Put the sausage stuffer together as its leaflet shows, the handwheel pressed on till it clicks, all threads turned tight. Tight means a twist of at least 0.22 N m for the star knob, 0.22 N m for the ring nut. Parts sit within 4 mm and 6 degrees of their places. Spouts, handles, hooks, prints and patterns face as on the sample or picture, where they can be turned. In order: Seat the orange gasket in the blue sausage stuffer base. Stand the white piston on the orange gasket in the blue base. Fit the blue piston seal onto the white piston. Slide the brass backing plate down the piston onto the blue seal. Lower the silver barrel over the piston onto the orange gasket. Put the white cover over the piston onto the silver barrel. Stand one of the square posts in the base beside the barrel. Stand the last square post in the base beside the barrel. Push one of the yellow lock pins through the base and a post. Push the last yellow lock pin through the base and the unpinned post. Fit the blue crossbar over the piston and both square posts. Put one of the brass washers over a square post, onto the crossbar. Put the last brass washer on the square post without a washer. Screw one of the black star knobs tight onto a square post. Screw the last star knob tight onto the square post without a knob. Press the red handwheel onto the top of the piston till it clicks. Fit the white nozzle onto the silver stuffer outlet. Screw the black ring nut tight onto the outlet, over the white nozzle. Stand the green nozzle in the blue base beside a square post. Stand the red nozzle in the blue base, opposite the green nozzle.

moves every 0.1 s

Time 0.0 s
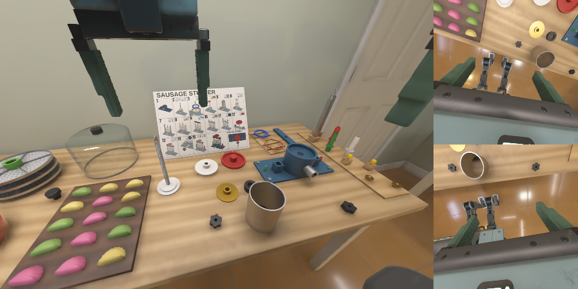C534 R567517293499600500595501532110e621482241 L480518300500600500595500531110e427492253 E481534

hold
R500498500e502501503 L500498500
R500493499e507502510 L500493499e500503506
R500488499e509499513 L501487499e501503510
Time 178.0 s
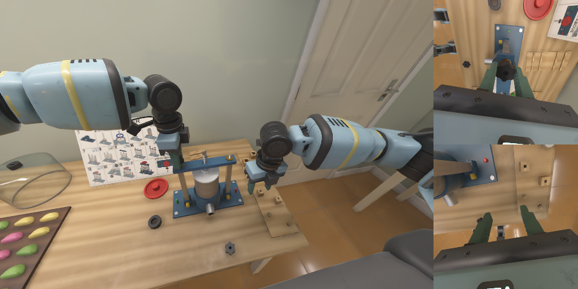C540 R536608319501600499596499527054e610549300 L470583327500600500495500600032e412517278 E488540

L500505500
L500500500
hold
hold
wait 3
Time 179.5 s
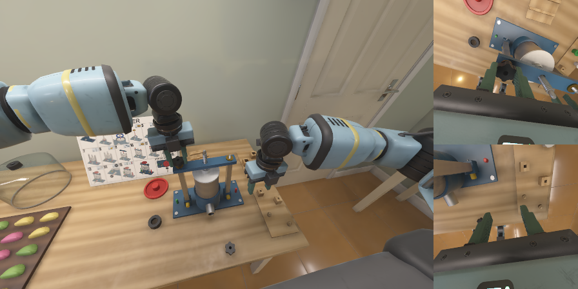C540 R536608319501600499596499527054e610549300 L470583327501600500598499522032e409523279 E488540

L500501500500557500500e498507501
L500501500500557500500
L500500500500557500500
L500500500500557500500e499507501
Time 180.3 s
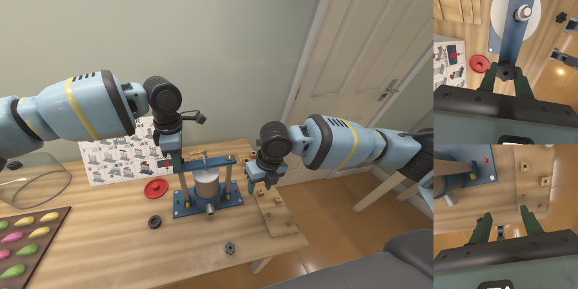C540 R536608319501600499596499527054e610549300 L470583327500600499507499400032e409530281 E488540

L500500500501556500500
L500500500500557500500e499504500
L501500501501557500500
L501500500501556500500e499503500
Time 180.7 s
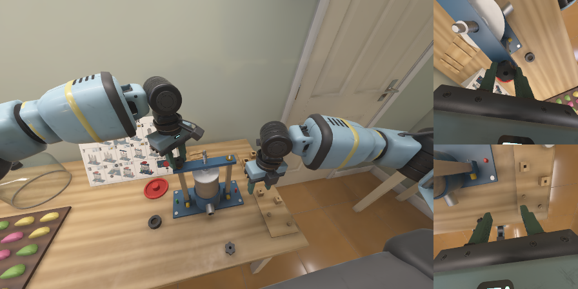C540 R536608319501600499596499527054e610549300 L470584327500600500430500429032e408532281 E488540

L500500500501557499500
L500500501500557499500
L501500501500556500500e501503501
L501500500501555499500
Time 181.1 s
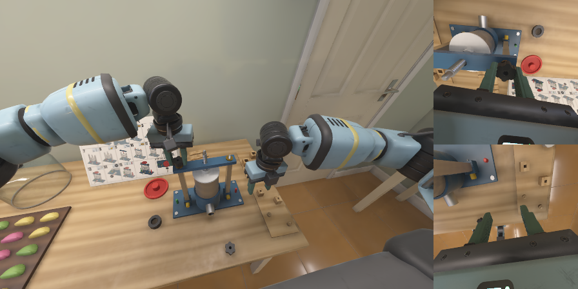C540 R536608319501600499596499527054e610549300 L470583327500600500400500506032e408534281 E488540

L500500500500547499500
L500500500500536499500
L501500500500520499500
L501500500500507499500e500498500
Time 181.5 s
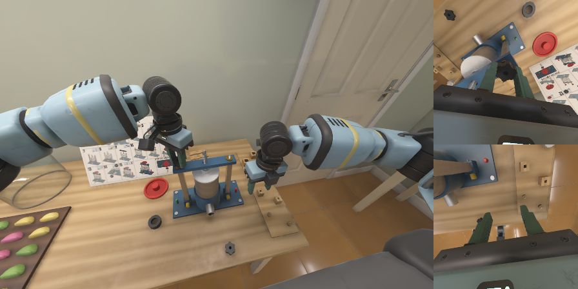C540 R536608319501600499596499527054e610549300 L470583327501600500417500556032e408535281 E488540

hold
hold
L500500500500500500513
hold
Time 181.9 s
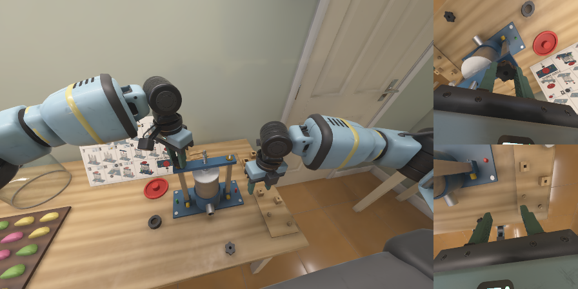C540 R536608319501600499596499527054e610549300 L470583327500600500418500557039e408534281 E488540

hold
L500500500
L500500500500497500500
L500500500500477500500
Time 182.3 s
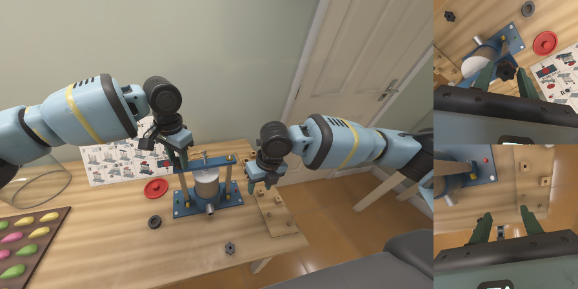C540 R536608319501600499596499527054e610549300 L470583327500600500417500556045e408534281 E488540

L500500500500456500500e499498499
L500500500500447500500
L500500500500445500500e500495499
L500500500500445500500
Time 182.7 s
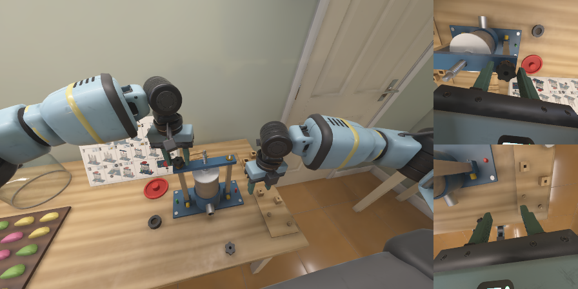C540 R536608319501600499596499527054e610549300 L470584327500600500401500486045e408533281 E488540

L500500500500445500500e500494499
L500501500500445500500
L500499500500445500500
L500499500500445500500e499494498
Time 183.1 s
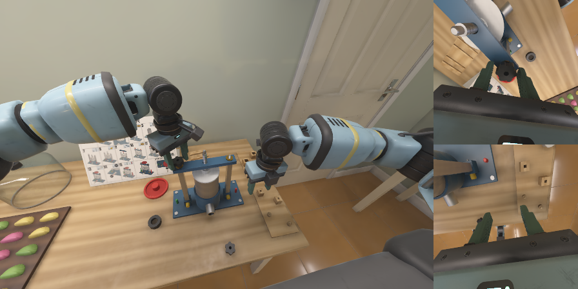C540 R536608319501600499596499527054e610549300 L470583327500600500443500417045e408532281 E488540

L500500500500445500500
L500500499500445500500
L500501499500445500500e499494498
L500500500500445500500
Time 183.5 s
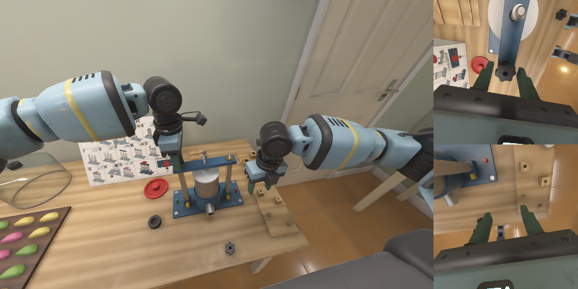C540 R536608319501600499596499527054e610549300 L470584327500600500523500403045e408529280 E488540

L500499500500445500500
L500500500500444500500e501494499
L500500500500445500500
L500500500500445500500e502492499
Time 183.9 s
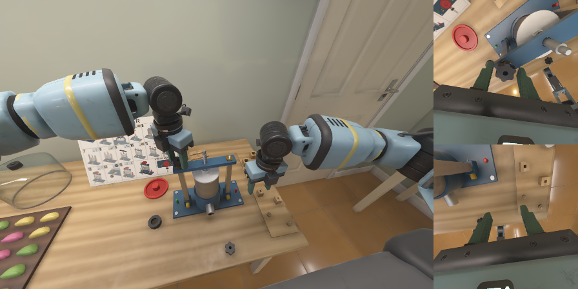C540 R536608319501600499596499527054e610549300 L470584327500600500587500451045e409527280 E488540

L500500500500445500500
L500499501500445500500
L500500500500444500500e501492498
L500500500500445500500
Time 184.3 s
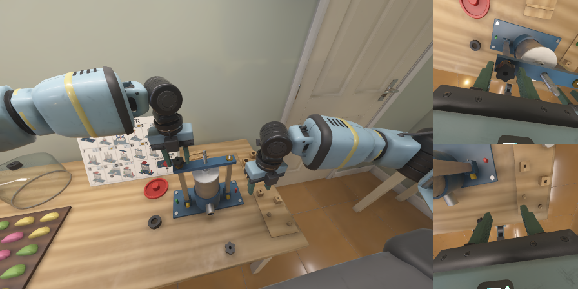C540 R536608319501600499596499527054e610549300 L470584327500600499595500532045e410524279 E488540

L500500500500445500500e501492498
L500500500500445500500
L500500500501446500500e503489498
L501499500501454500500
